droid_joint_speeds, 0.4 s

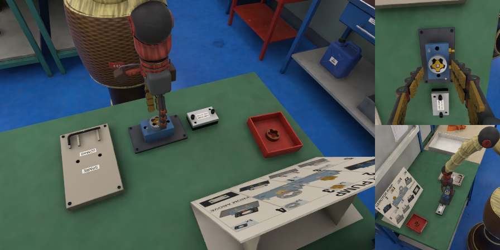R joints -18 18 33 100 0 28 -88, 522 157 96, 1 1 -100, -97 -26 -1, 62. Torso joints 325. Base. Camera 953 166 619, -59 11 -80, 11 99 5

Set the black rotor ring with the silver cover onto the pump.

[-0.33, 0.03, -0.02, -0.05, -0.01, 0.05, 0.35, 0.44, 0.000, 0.000, 0.000, 0.000]
